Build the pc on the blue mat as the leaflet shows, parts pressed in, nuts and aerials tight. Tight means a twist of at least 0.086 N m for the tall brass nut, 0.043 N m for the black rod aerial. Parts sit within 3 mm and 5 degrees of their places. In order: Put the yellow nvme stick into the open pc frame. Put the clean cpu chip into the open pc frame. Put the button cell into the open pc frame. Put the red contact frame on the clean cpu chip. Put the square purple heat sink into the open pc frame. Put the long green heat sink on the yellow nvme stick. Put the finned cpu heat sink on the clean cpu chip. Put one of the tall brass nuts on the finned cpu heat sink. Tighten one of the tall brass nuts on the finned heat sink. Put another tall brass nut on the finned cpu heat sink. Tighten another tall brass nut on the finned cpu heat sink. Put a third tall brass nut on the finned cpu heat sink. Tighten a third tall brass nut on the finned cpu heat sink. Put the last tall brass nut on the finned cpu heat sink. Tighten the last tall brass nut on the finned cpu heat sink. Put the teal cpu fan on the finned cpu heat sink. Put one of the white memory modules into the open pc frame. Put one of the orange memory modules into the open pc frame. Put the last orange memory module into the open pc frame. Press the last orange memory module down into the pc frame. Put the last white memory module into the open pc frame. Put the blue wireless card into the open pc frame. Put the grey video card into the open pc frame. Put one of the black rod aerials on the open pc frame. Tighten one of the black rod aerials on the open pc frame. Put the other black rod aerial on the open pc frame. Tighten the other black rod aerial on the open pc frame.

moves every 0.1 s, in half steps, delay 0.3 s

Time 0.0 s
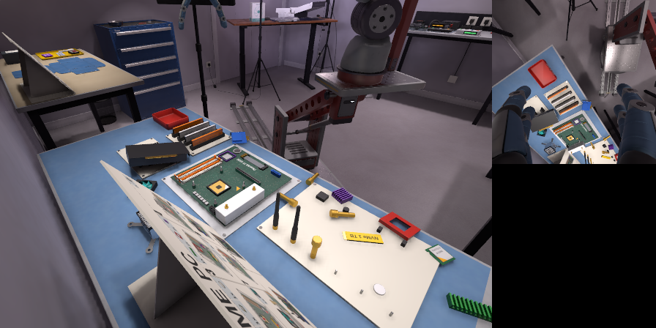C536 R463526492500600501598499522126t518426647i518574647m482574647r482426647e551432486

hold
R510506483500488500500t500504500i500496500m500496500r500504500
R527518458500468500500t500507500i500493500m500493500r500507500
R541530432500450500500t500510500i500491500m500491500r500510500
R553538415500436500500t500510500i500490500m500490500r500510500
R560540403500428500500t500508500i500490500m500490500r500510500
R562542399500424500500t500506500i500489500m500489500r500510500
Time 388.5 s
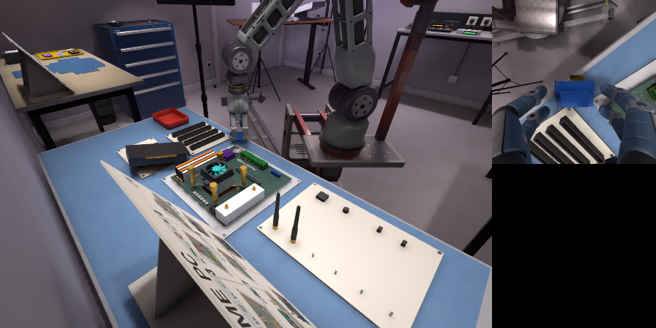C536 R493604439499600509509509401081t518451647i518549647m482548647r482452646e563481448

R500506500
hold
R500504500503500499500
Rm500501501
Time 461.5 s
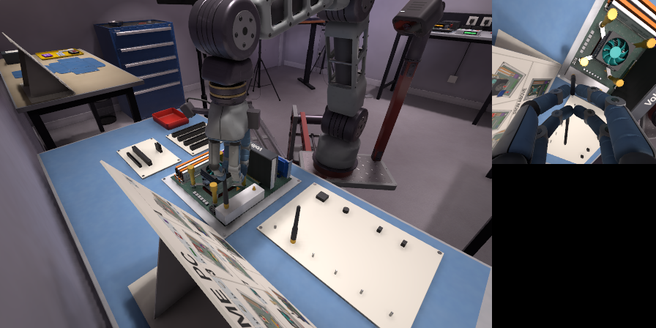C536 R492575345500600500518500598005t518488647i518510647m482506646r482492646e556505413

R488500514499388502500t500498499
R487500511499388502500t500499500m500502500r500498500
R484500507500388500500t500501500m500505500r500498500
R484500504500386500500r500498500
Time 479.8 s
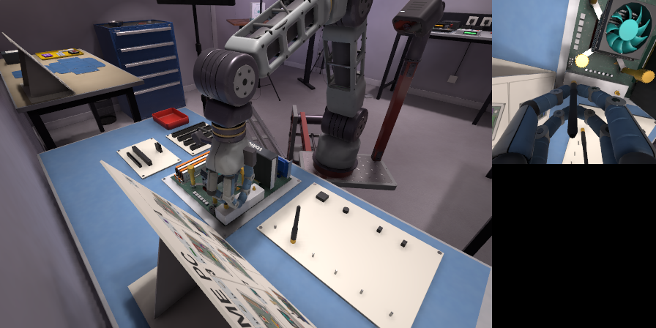C536 R491591343500600500555500584005t518489646i518511647m482505645r482495645e553507410

R501500503500488500500t500505498i500493497m500494497r500506497
R502500508500450500500t500499500i500501500m500501500r500499500
R504500514500412500500
R504500516499394502500
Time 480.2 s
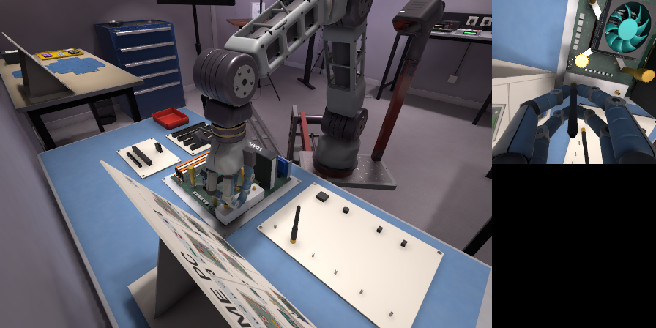C536 R491591343500600500554500584006t518489647i518511647m482505645r482495645e553507410

R502500517499390502500t500500499i500501500m500500499r500500499
R497500517500388500500t500498500i500503500m500502500r500498500
R492500514500396500500t500496500i500504500m500503500r500497500
R493500508500434500500t500497500i500503500
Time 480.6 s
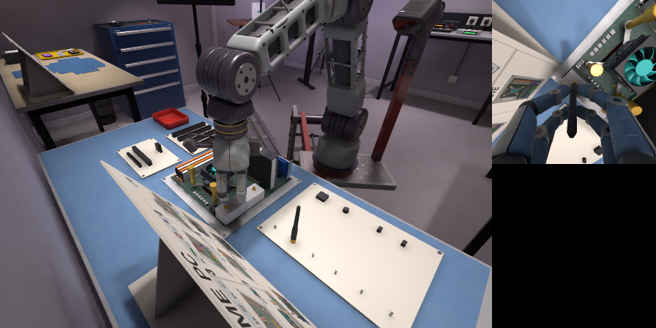C536 R492591345500600500494500600010t518487647i518513647m482507646r482493646e554506411

R498500503t500499500i500501500m500505501r500494501
Rt500501500m500505501
Rm500505501r500495501
Rt500502500i500497500m500499501r500501501
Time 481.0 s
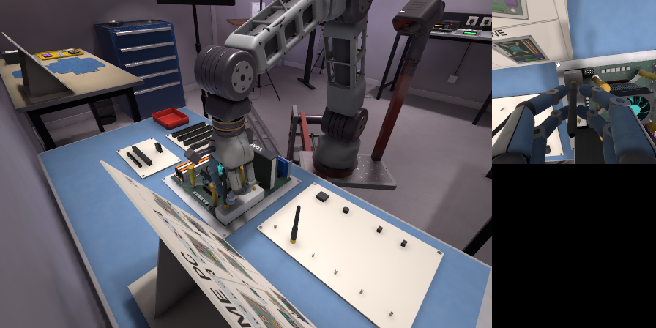C536 R491591348500600500438500579017t518483647i518516647m482510646r482490646e554505413

Rt500505500i500494500m500495500r500505500
R500500500499500502500t500505500i500494500
Rt500505500i500494500m500494500r500506500
R500500500502502501500t500500499i500499499m500495500r500505500
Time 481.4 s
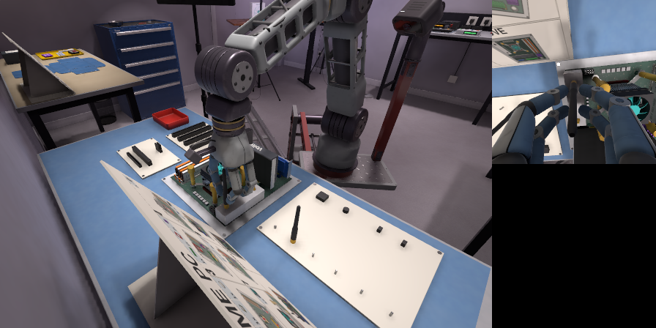C536 R491591348500600500438500579014t518485647i518515647m482514647r482486647e554505413

R500502500502504501500t500500499m500495500r500505500
R500502500500506500500t500510496i500486494m500490495r500510495
R500500500498508499500t500518492i500475488m500480488r500520488
R501500498500512500500t500523489i500468483m500473482r500527482
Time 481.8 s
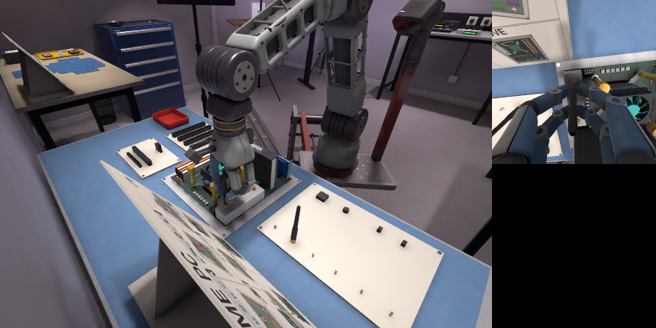C536 R491591348499600500439499579009t518487647i518512648m482507647r482493647e555505413

R504500498500526500500
R503500495500538500500
R502500497500528500500
R501500498500512500500
